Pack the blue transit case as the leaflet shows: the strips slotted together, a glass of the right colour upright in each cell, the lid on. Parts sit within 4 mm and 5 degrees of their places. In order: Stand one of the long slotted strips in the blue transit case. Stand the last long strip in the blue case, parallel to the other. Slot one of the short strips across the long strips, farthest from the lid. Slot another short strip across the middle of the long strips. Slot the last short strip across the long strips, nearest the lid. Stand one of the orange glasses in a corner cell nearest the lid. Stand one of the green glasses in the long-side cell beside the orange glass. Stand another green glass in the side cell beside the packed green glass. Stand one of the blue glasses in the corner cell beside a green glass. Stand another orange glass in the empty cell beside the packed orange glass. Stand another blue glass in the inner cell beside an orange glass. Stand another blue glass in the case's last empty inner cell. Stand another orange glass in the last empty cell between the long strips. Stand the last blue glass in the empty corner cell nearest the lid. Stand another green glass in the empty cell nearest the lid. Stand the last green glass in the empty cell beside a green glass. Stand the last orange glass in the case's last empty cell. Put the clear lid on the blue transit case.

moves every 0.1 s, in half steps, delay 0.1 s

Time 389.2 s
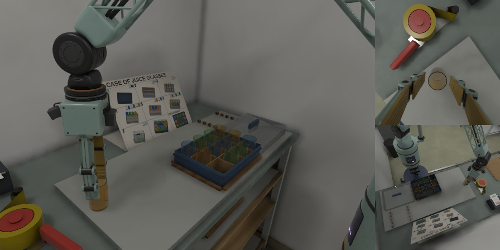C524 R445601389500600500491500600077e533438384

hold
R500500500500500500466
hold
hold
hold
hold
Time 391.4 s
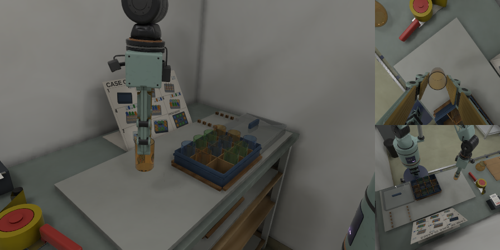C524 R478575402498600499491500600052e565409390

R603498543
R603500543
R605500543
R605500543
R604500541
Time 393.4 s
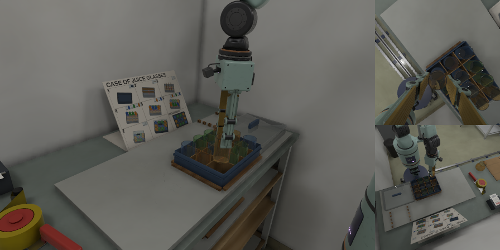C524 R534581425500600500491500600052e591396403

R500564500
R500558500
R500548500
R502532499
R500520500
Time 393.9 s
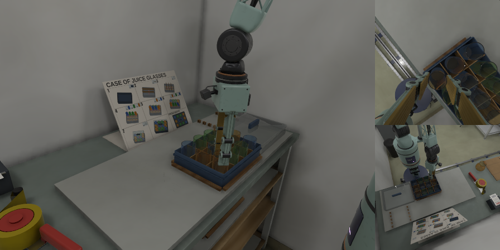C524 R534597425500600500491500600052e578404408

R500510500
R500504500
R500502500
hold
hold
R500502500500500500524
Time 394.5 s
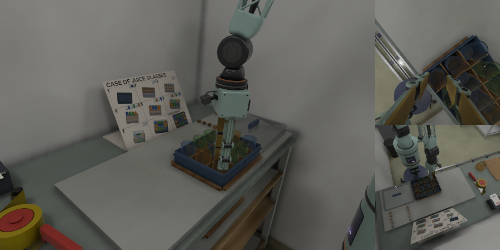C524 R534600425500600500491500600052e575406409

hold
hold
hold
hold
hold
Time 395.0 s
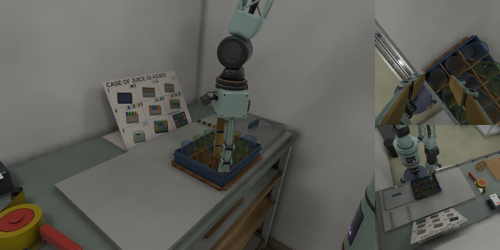C524 R534600425500600500491500600077e575406409

R500494500
R500486500
R502468504
R505450511
R518448532500496500500
R535464561500490500500
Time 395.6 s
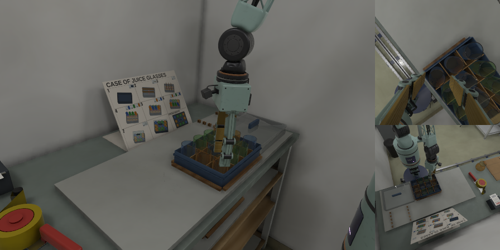C524 R535594426500600500490500600077e581402408

R547484586499484498500
R555494599499478498500
R556500598502474499500
R556504598504472498500
R556502596504474498500
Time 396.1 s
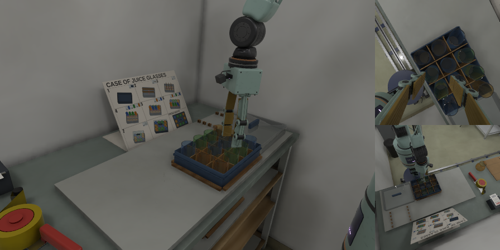C524 R546588447498600498474501597077e593399419

R555502599505474496500
R556502598505472496500
R555502599506472498500
R556502598506474498500
R556502598506474498500
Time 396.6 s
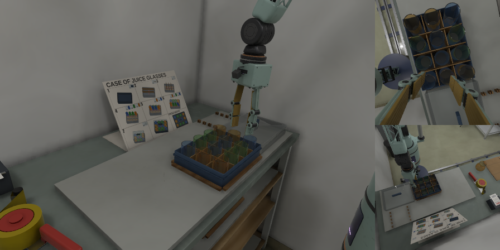C524 R560589472498600498451501587077e601400434

R555502599505474496500
R555502599505474496500
R555502599505472496500
R555502599506472498500
R551506589504478498500
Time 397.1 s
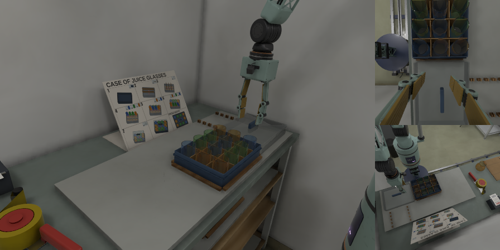C524 R574588498499600498431500573077e610404448

R543510577504486498500
R534516560505492496500
R522520536
R510520519
R505516507
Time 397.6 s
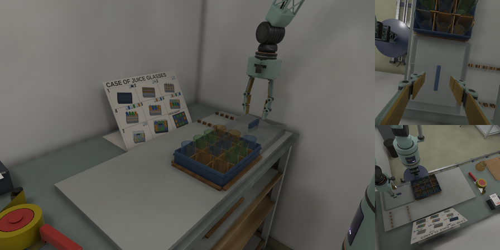C524 R584591515499600498423500564077e615408459

R503508501
hold
hold
hold
R500508500500500500460
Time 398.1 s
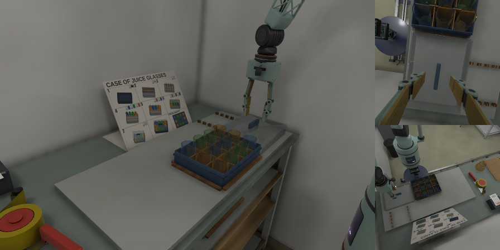C524 R584593516500600500423500564077e614409460

R502516499
R502530499
R502536499
R500534500
R500524500
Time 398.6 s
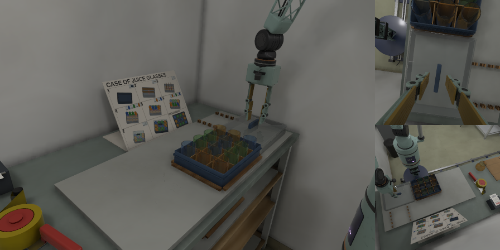C524 R585599516500600500423500564045e612412463

R500514500
R500508500
hold
R500500500
hold
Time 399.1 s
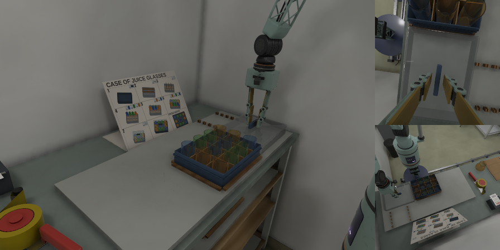C524 R585602516500600500423500564037e611414466

hold
R500500500500500500464
hold
hold
hold
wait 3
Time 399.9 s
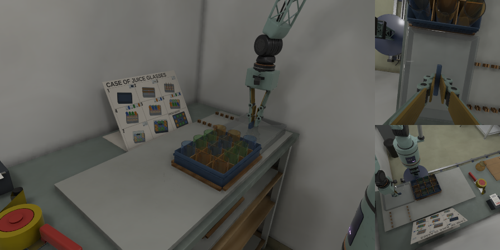C524 R585602516500600500423500564014e611414466

hold
R500494500
R500486500
R500468500
R500446500
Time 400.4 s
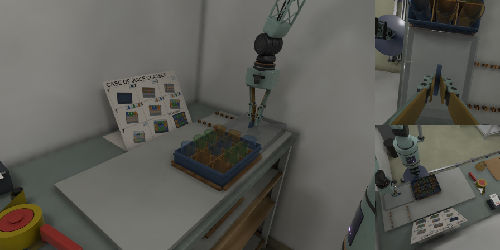C524 R585601516500600500423500564013e611414465

R499420498
R497402497
R486404482
R468422459
R449448435
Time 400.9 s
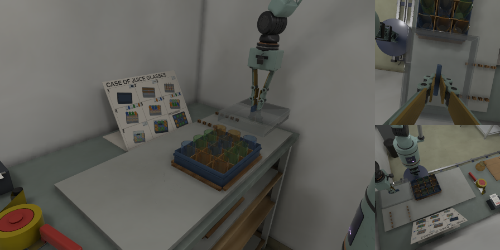C524 R583579514500600500423500564013e618403451

R436474421
R432494416
R429500415
R431500414
R431500414
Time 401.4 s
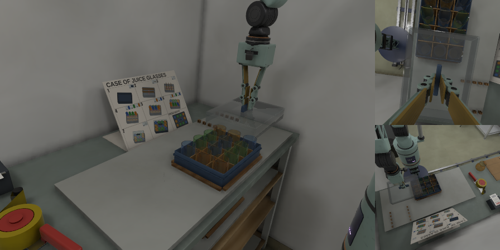C524 R566575493501600502423500564013e612397436

R430500412
R430498412
R431498414
R431500414
R437504422
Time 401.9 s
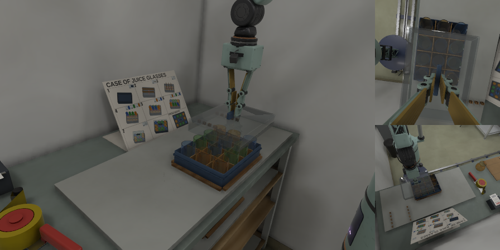C524 R548574470501600502423500564013e603396424

R447510431
R462516451
R476520469
R487520486
R497514497
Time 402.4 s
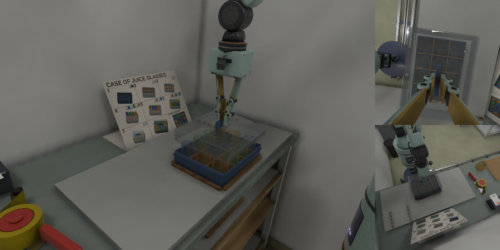C524 R538578456501600501423500564013e595397418

R500506500
hold
hold
hold
R500502500
R500506500503500501500
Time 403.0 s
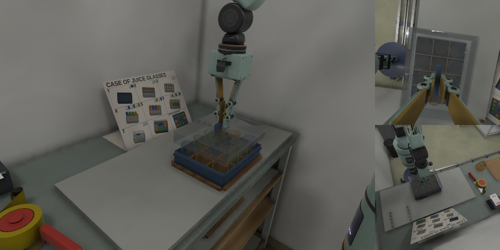C524 R537579456500600500423500564013e594398419

R502510499
R501510497
R501510497503498501500
R498508496
R500508496503500501500
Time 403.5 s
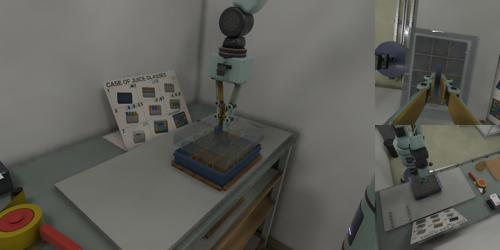C524 R538582456499600502423498563013e593399419

R501508497
R502510499502500499500
R500510500502500499500
R499510498
R500508500
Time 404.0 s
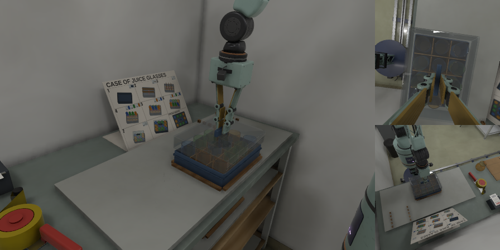C524 R538585455499600503423497563013e591400419

R501508502
R500506504
R499506507
R499506507497500499500
R498508505496500500500
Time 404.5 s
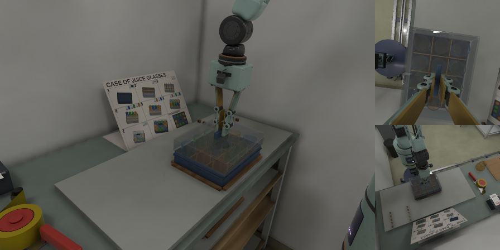C524 R538588456499600503423497563013e589401421

R499506503496500500500
R500506500
R502508499
R501510497
R500510500
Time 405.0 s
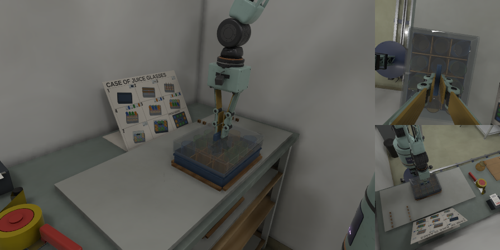C524 R537590457500600501423499564013e587403424

R500508500
R500508500
R500510500
R500498500
hold
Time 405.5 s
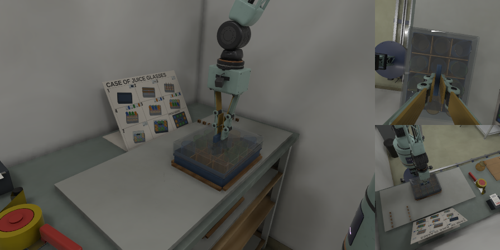C524 R537591456500600500423500564013e586404424

hold
hold
hold
hold
R500500500500500500540
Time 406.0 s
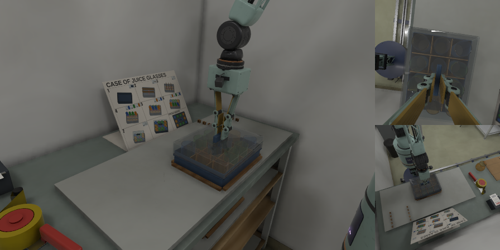C524 R537591456500600500423500563013e586404424

R500500500500500500540
R500500500500500500540
R500500500500500500540
R500500500500500500535
hold
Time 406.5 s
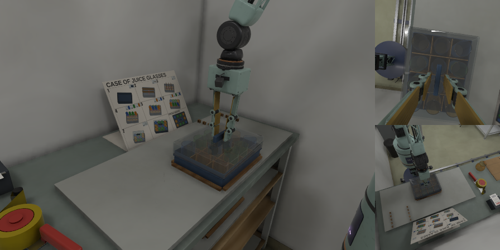C524 R537591456500600500423500563047e586404424

hold
hold
R500498500
R502490499
R502476499
R500456500
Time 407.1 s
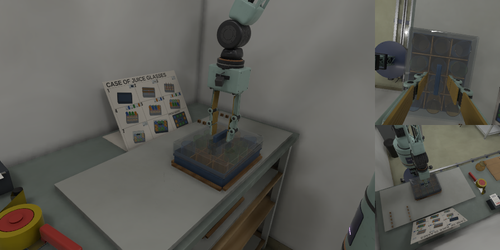C524 R537590456500600500423500563060e587404424

R500436500
R500416500
R500408500
R500414500
R500430500
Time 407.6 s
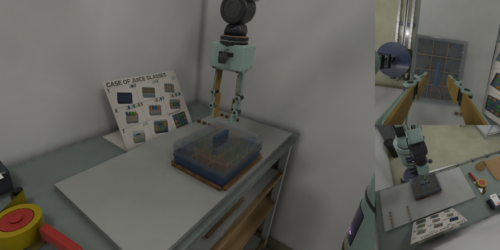C524 R538571456499600501423499563060e599395416

R498454501
R498474501
R498490501
hold
hold
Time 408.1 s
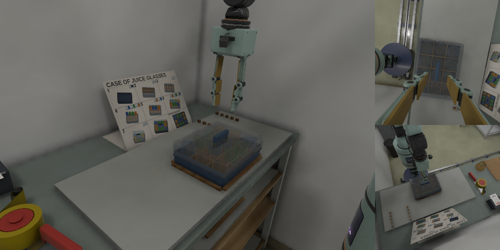C524 R537561456499600500423499563060e606392411

R500500500
hold
hold
hold
hold
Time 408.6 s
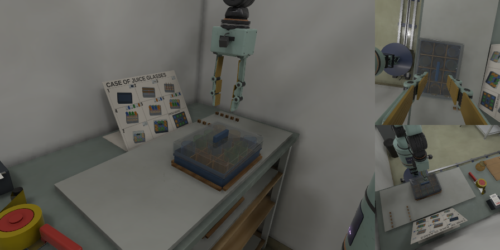C524 R537561456500600500423500563060e606392411

hold
hold
hold
hold
hold
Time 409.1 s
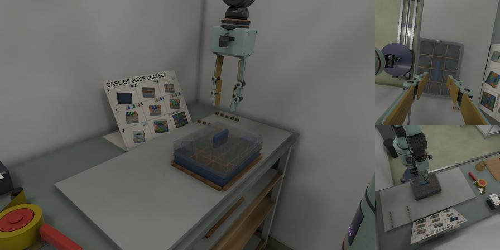C524 R537561456500600500423500563060e606392411

done
